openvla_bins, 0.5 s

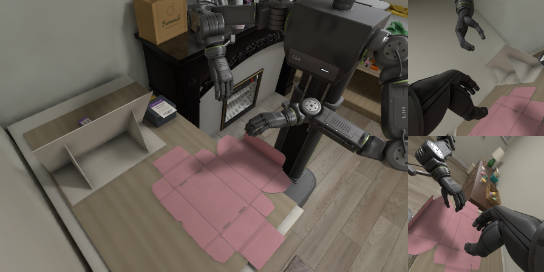R 59 -143 806, -9 66 75, 44 70 -56, 36, tips 13 15 104, 18 64 105, 4 64 105, -10 65 102, -23 66 92. L 168 -16 859, -66 62 43, 70 30 65, 37, tips 13 -14 105, 18 -64 105, 3 -64 105, -10 -65 102, -23 -66 92. Base. Camera 824, 2 -68 -73

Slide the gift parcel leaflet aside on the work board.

128 128 128 128 128 128 115 128 128 128 128 128 128 128 128 128 128 128 128 128 128 128 46 90 45 59 138 225 118 128 128 128 128 128 128 128 128 128 128 128 128 128 128 128 128 128 128
